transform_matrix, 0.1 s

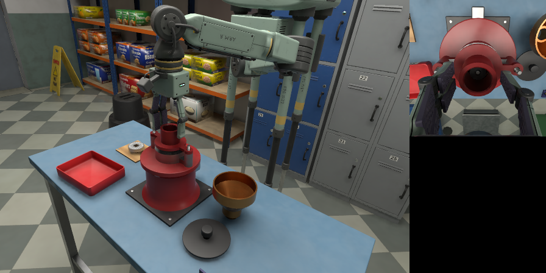R 759 97 217, -1 0 -100, 2 100 0, 66. Camera 1177 531 512, -70 -54 -47, -63 78 5
matrix: -1.000 0.020 -0.006 0.759 0.020 1.000 0.000 0.097 0.006 0.000 -1.000 0.217; gripper: 0.066

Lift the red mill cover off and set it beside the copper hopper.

matrix: -1.000 0.019 -0.001 0.759 0.019 1.000 0.002 0.096 0.001 0.002 -1.000 0.209; gripper: 0.028
